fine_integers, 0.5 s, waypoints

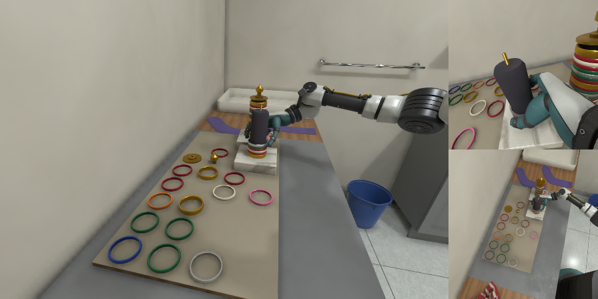R 550 -565 112, 41 66 -63, 89 -45 10, 76, tips 15 1 124, 24 92 126, 6 93 126, -10 40 66, -21 39 60. Base. Camera 577 180 438, 11 -88 -45, -99 -14 2
55045,-56468,11189,-21336,-13864,-10989,7598,1520,134,12424,2388,9194,12563,611,9271,12565,-956,4015,6557,-2149,3944,5957,0,0,0

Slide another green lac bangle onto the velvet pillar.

52383,-60538,17635,-21860,-13430,-11143,7433,1516,248,12424,2380,9173,12555,611,9171,12565,-959,4006,6553,-2133,3946,5967,10,8,-2
